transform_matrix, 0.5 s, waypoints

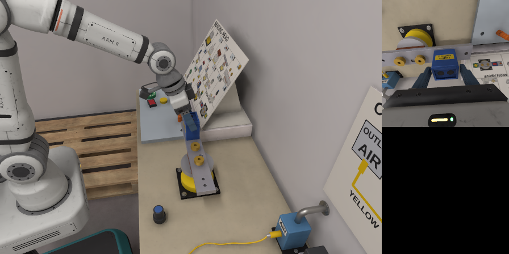R 540 -75 163, 33 -9 -94, 26 97 0, 68. Camera 267 -688 673, 32 71 -63, 91 -42 -2
matrix: -0.906 0.260 0.333 0.540 0.244 0.966 -0.090 -0.075 -0.345 0.000 -0.938 0.163; gripper: 0.068

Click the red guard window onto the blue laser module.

matrix: -0.909 0.243 0.338 0.520 0.234 0.970 -0.069 -0.039 -0.344 0.016 -0.939 0.205; gripper: 0.054
